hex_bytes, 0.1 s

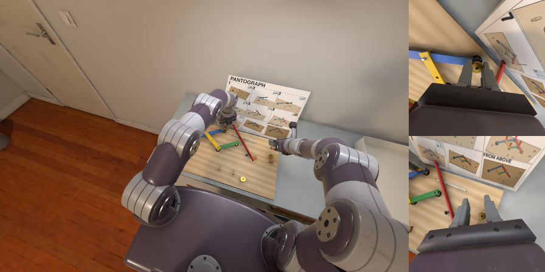R 355 722 430, -12 79 61, 98 0 18, 34. L 119 790 573, 0 100 0, 96 0 28, 23. Base. Head 19 57. Camera 845, 0 84 54, 100 0 0

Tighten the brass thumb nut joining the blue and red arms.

800800800800800800A328037FD8008038018F1FEF800800800800800
